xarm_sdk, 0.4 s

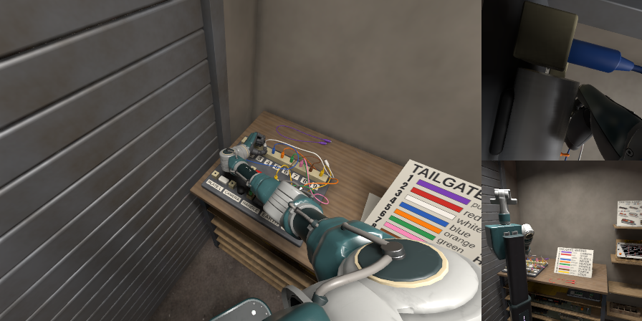R 621 -395 917, -23 -88 -40, 94 -32 15, 0, tips 15 35 106, 19 57 107, 7 45 63, -10 42 56, -22 42 51. Base. Head -25 52. Camera 119 -34 1594, 56 -26 -79, -42 -91 0
arm.set_servo_cartesian([621.1, -395.5, 917.1, 160.1, 64.6, 53.3])
arm.set_gripper_position(4)
arm.move_thumb(15.2, 35.4, 105.9)
arm.move_index(19.0, 56.9, 107.5)
arm.move_middle(6.6, 44.8, 62.6)
arm.move_ring(-9.9, 42.3, 55.9)
arm.move_little(-22.0, 41.9, 50.9)
base.move(0.0, 0.0, 0.0)
head.move(-25.0, 51.9)

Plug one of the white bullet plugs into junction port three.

arm.set_servo_cartesian([621.0, -396.3, 919.1, 158.8, 64.8, 52.1])
arm.set_gripper_position(43)
arm.move_thumb(15.6, 31.8, 106.1)
arm.move_index(18.2, 59.8, 107.2)
arm.move_middle(6.6, 44.8, 62.5)
arm.move_ring(-10.4, 41.8, 56.5)
arm.move_little(-21.5, 41.5, 51.2)
